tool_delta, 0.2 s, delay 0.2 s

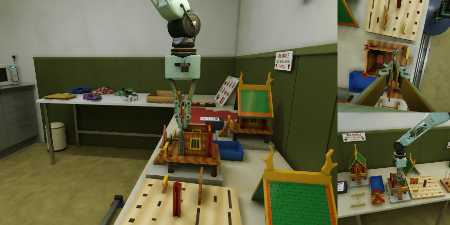R 53 222 779, 1 100 0, -99 1 15, 4. Camera 427, 0 23 97, 100 0 0

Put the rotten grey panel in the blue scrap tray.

R500499433499500500496
